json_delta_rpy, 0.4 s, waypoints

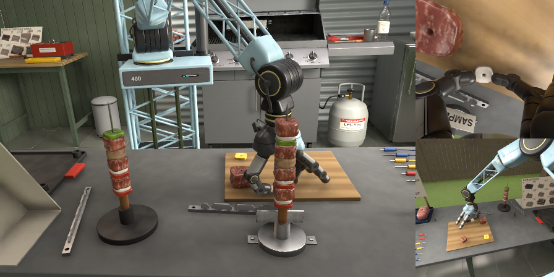R 734 358 821, 0 1 -100, -33 94 1, 26, tips 0 -27 159, 30 125 157, 0 22 161, -30 125 157. Base. Camera 1487 181 1278, -92 1 -38, 3 100 -5

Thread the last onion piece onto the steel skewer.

{"arm": {"position": {"x": 0.2, "y": -0.5, "z": 7.1}, "grip": 0.07, "thumb": {"thumb_x": 0.0, "thumb_y": 2.9, "thumb_z": -2.1}, "index": {"index_x": 0.0, "index_y": -9.6, "index_z": 7.7}, "middle": {"middle_x": 0.0, "middle_y": -6.1, "middle_z": -3.1}, "ring": {"ring_x": 0.0, "ring_y": -9.1, "ring_z": 7.5}}, "base": {"forward": -0.1, "left": 0.0, "turn_left": 0.0}}
